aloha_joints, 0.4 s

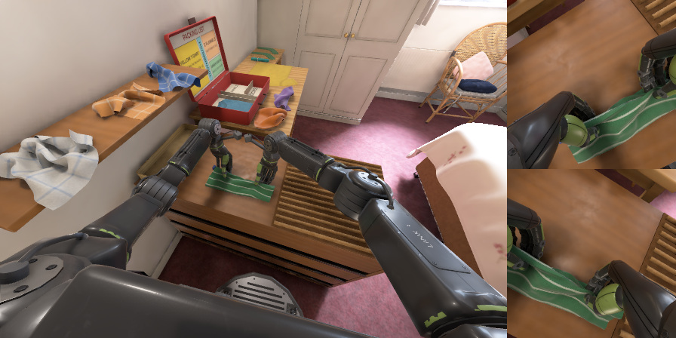R joints 68 -5 -83 44 74 -73 61, 510 89 724, -58 26 -77, 78 -8 -62, 3, tips 15 40 123, 21 57 125, 4 59 125, -12 55 122, -28 57 109. L joints 47 20 -28 58 43 -98 13, 524 230 724, -63 -13 -76, -77 9 63, 7, tips 15 -37 124, 21 -59 125, 4 -59 125, -12 -61 121, -28 -58 110. Torso joints 350. Base. Head 12 50. Camera 99 17 1314, 63 13 -77, 21 -98 0
[0.828, 0.355, -0.481, 1.015, 0.746, -1.703, 0.219, 0.07, 0.015, -0.037, 0.124, 0.021, -0.059, 0.125, 0.004, -0.059, 0.125, -0.012, -0.061, 0.121, -0.028, -0.058, 0.110, 1.193, -0.082, -1.451, 0.768, 1.299, -1.279, 1.060, 0.03, 0.015, 0.040, 0.123, 0.021, 0.057, 0.125, 0.004, 0.059, 0.125, -0.012, 0.055, 0.122, -0.028, 0.057, 0.109, 0.350, 0.000, 0.000, 0.000, 0.208, 0.872]

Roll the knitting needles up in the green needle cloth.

[0.831, 0.356, -0.483, 1.016, 0.746, -1.718, 0.223, 0.26, 0.015, -0.026, 0.125, 0.021, -0.067, 0.126, 0.004, -0.067, 0.126, -0.012, -0.067, 0.121, -0.027, -0.069, 0.110, 1.191, -0.068, -1.452, 0.800, 1.295, -1.284, 1.079, 0.25, 0.015, 0.027, 0.124, 0.021, 0.067, 0.125, 0.004, 0.067, 0.125, -0.012, 0.067, 0.122, -0.028, 0.069, 0.109, 0.350, 0.000, 0.000, 0.000, 0.206, 0.872]
